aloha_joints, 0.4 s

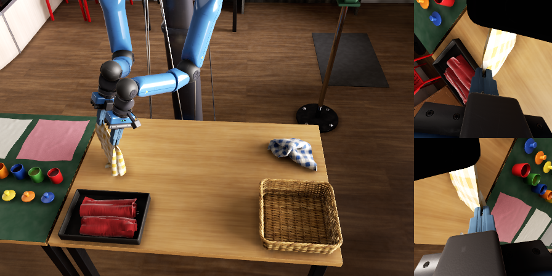R joints -19 5 117 -23 -109 -38, 484 -166 189, 30 -29 -91, 66 -62 42, 3. L joints -28 23 92 7 -90 -104, 572 -70 187, 30 -29 -91, -66 62 -42, 4. Torso joints 730. Base. Camera 1403 510 1156, -67 -18 -72, -22 97 -3
[-0.481, 0.393, 1.600, 0.117, -1.575, -1.815, 0.04, -0.330, 0.081, 2.046, -0.407, -1.896, -0.666, 0.03, 0.730, 0.000, 0.000, 0.000]

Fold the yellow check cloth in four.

[-0.469, 0.289, 1.660, 0.107, -1.546, -1.825, 0.02, -0.400, 0.001, 2.033, -0.383, -1.830, -0.571, 0.02, 0.730, 0.000, 0.000, 0.000]
